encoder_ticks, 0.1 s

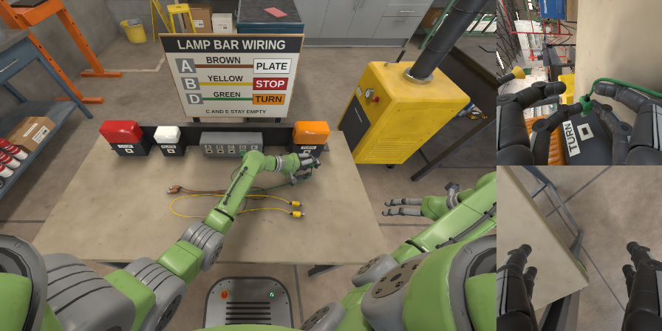R joints 57 -26 88 55 71 -152 132, 315 -513 907, 11 2 -99, -54 -84 -8, 126, tips 18 -74 147, 18 74 147, -18 74 147, -18 -74 147. L joints -28 13 24 60 80 -67 -52, 543 -257 881, 17 -93 -34, -4 34 -94, 33, tips 18 25 131, 18 -24 131, -18 -1 139, -18 23 148. Torso joints 663. Base. Head 0 54. Camera 106 -3 1500, 58 0 -81, 0 -100 0
2701,1749,3052,2676,2853,314,3553,126,18,-74,147,18,74,147,-18,74,147,-18,-74,147,1733,2194,2317,2725,2963,1284,1461,33,18,25,131,18,-24,131,-18,-1,139,-18,23,148,663,0,0,2048,2048,2666

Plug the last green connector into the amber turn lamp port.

2702,1749,3053,2675,2855,313,3553,126,18,-74,147,18,74,147,-18,74,147,-18,-74,147,1735,2201,2309,2717,2968,1289,1449,32,18,24,131,18,-24,131,-18,12,131,-18,8,144,663,0,0,2048,2047,2666
